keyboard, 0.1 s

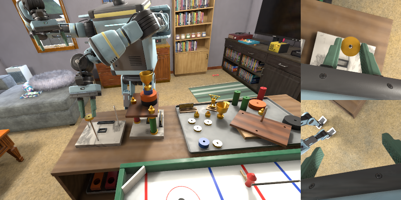R -518 101 800, 19 97 -18, -66 -1 -75, 110. L -288 332 472, 1 87 -49, -100 0 -3, 34. Base. Camera 1301, -5 52 85, 100 10 0

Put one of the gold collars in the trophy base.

L> f4 x2
